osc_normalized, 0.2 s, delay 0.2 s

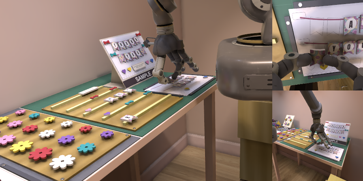R 336 -303 32, -4 -8 -100, -46 -88 9, 21, tips 0 -24 158, 30 116 164, 0 20 160, -30 120 161. Camera 151 700 321, 29 -91 -30, -96 -28 -9

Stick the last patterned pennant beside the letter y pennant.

[0.000, -0.002, -0.008, 0.000, 0.000, 0.000, 0.77, 0.000, 0.000, 0.000, 0.000, 0.002, -0.007, 0.000, 0.000, 0.000, 0.000, 0.000, 0.000]
